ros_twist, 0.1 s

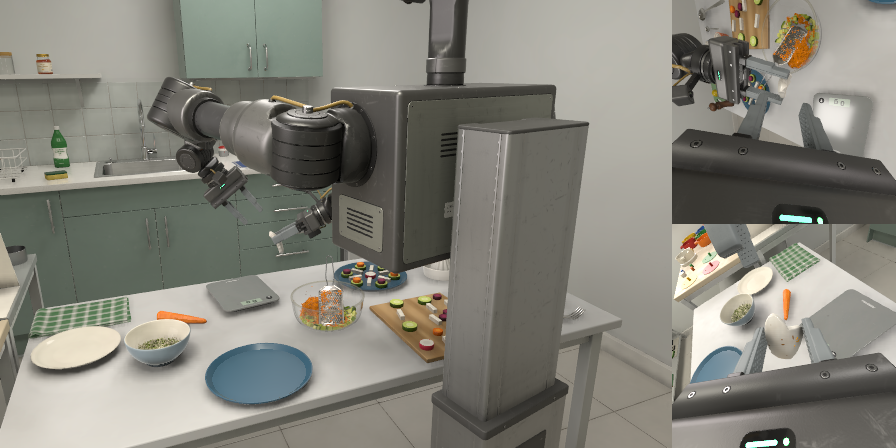R 609 42 226, 38 81 -45, 86 -48 -13, 45. L 628 107 299, -27 -57 -78, 33 71 -63, 42. Base. Camera -588 644 665, 80 -53 -29, -55 -83 -1

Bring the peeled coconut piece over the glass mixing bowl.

right_twist: {linear: {x: -0.002, y: 0.019, z: 0.003}, angular: {x: 0.13, y: -0.23, z: 0.10}}
right_gripper: {position: 0.035}
left_twist: {linear: {x: 0.000, y: 0.000, z: 0.000}, angular: {x: 0.00, y: 0.00, z: 0.00}}
left_gripper: {position: 0.042}
cmd_vel: {linear: {x: 0.000, y: 0.000}, angular: {z: 0.00}}
